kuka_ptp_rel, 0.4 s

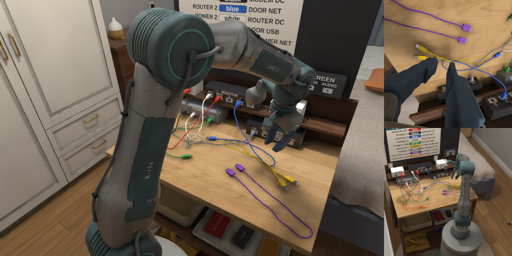R joints 29 17 101 14 58 0, 514 -215 145, 16 14 -98, 57 79 21, 23. Torso joints 22. Base. Camera -169 -275 645, 74 37 -56, 41 -91 -5

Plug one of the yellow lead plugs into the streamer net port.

PTP_REL {A1 0.14, A2 -0.73, A3 4.99, A4 -2.07, A5 -8.70, A6 24.74}
